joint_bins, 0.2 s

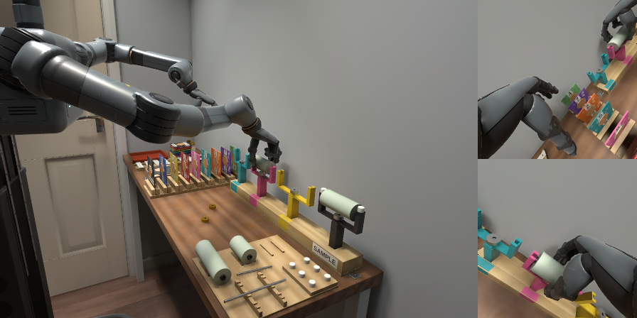R joints 59 34 -65 81 39 -59 53, 696 -37 159, 0 0 -100, 98 21 0, 53, tips 17 11 124, 27 81 125, 6 81 125, -13 41 63. L joints 61 94 -68 106 -99 44 -152, 560 291 253, 0 0 -100, -99 12 0, 96, tips 17 13 122, 29 -106 123, 6 -107 125, -18 -107 121. Torso joints 736. Base. Camera 325 -980 476, 28 92 -29, 96 -28 2

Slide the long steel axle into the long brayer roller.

128 128 128 128 128 128 128 142 128 128 128 128 128 128 128 128 128 128 128 128 128 128 128 128 128 128 128 255 128 128 128 128 128 128 128 128 128 128 128 128 128 128 128 128
